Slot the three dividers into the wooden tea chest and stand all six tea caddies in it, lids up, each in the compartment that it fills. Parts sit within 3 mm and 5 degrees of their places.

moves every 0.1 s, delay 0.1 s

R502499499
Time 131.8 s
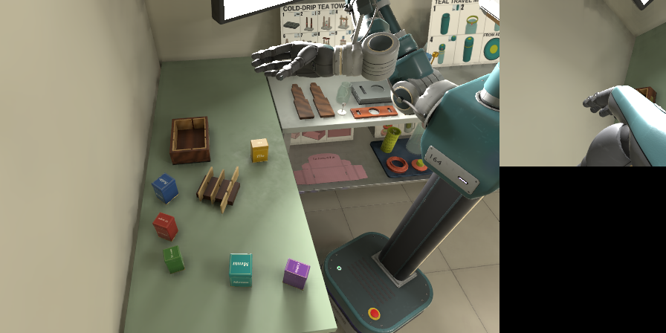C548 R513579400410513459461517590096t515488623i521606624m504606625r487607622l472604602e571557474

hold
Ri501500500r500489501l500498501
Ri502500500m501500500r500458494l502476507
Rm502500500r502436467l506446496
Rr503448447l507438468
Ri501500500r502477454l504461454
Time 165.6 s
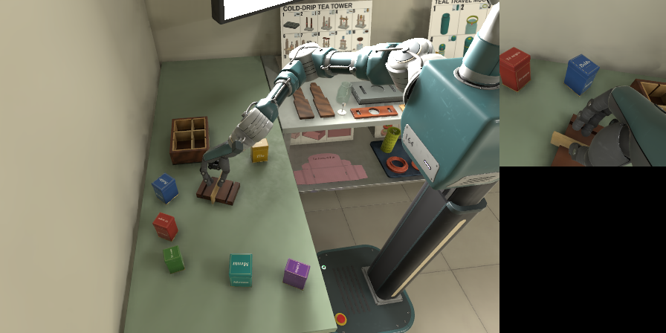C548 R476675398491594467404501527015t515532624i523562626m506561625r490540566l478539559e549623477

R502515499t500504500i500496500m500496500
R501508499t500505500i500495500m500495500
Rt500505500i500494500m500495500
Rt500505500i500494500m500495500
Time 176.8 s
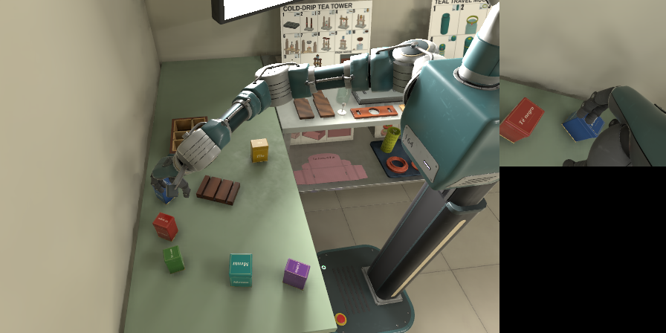C548 R450660377503599511405499530057t515511624i524583626m507582625r490540566l479539559e521615436

R506501447509476499500
R506502447509476500500e495494464
R506502448509476500500e496492464
R506501451508478501500
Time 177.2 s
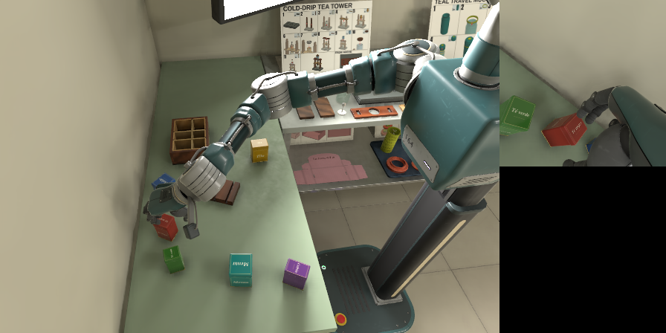C548 R452661356498597525400499495057t515511624i524583626m507582625r490540566l479539559e518614421

R506502457507481501500
R505501468505485501500
R503501479503490501500
R502500490
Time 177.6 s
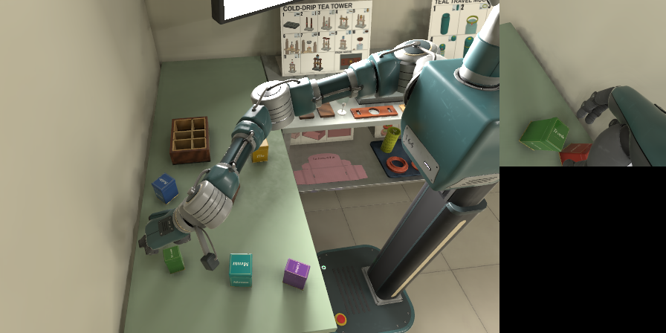C548 R454662340489594533405500469057t515511624i524583626m507582625r490540566l479539559e518612407

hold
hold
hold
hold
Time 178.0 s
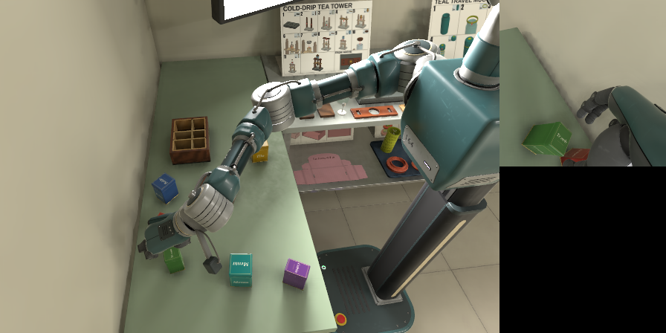C548 R454662339489594532405500468057t515511624i524583626m507582625r490540566l479539559e518612407

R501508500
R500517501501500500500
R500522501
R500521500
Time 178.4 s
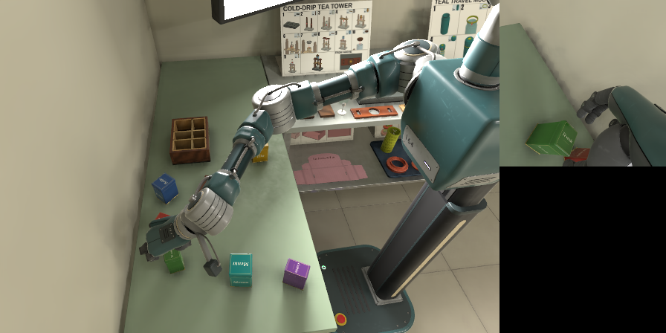C548 R453666339489594533405500468057t515511624i524583626m507582625r490540566l479539559e519613407

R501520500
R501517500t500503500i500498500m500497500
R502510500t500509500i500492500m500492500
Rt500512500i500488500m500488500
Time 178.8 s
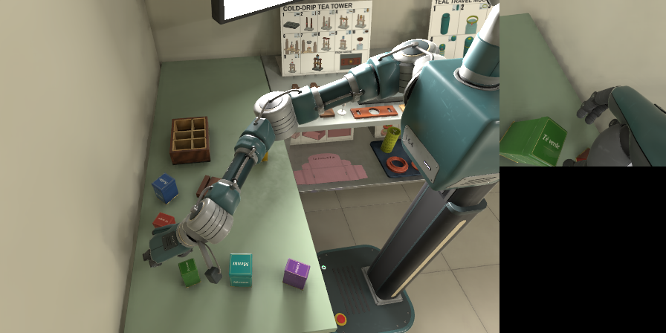C548 R453674340489594533405500469054t515512624i524582626m507581625r490540566l479539559e520618405

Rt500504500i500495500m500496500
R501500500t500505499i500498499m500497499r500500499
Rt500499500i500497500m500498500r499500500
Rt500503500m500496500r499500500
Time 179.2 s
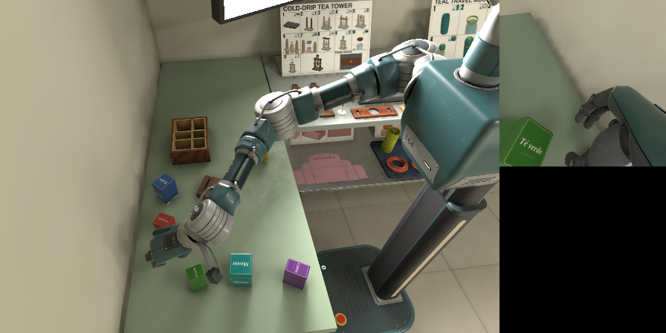C548 R453675340489594533405500468038t515520624i524574625m507573625r490540566l479539559e520618405

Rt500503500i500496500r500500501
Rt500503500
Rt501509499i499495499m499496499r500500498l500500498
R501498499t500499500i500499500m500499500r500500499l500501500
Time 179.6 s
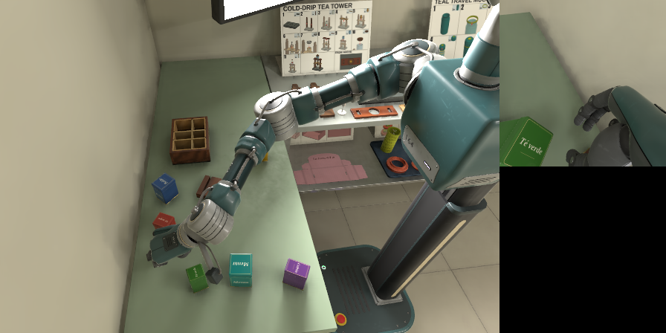C548 R453675340489594533405500469031t515523624i524569625m507570625r490540566l479539560e520618405

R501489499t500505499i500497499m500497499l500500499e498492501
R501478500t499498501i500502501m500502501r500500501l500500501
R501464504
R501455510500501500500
